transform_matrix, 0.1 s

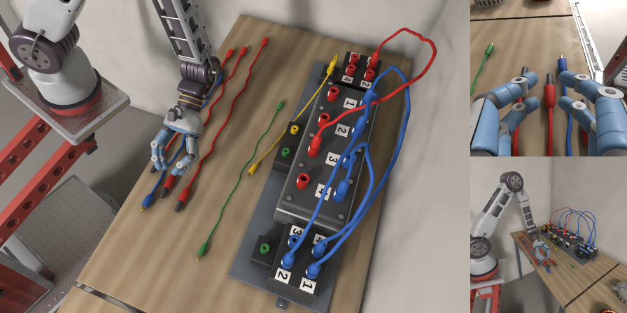R 291 -410 59, -79 -27 -54, -31 95 -2, 24, tips 18 -20 147, 18 20 146, -18 20 147, -18 -20 147. Base. Camera 30 -827 852, 41 34 -85, 64 -77 1
matrix: -0.523 -0.312 -0.793 0.291 -0.151 0.950 -0.274 -0.410 0.839 -0.023 -0.544 0.059; gripper: 0.024; thumb: 0.018 -0.020 0.147; index: 0.018 0.020 0.146; middle: -0.018 0.020 0.147; ring: -0.018 -0.020 0.147
base: 0.000 0.000 0.000

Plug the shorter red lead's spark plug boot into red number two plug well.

matrix: -0.524 -0.310 -0.793 0.291 -0.149 0.950 -0.273 -0.410 0.839 -0.025 -0.544 0.057; gripper: 0.022; thumb: 0.018 -0.018 0.147; index: 0.018 0.019 0.146; middle: -0.018 0.018 0.147; ring: -0.018 -0.018 0.147
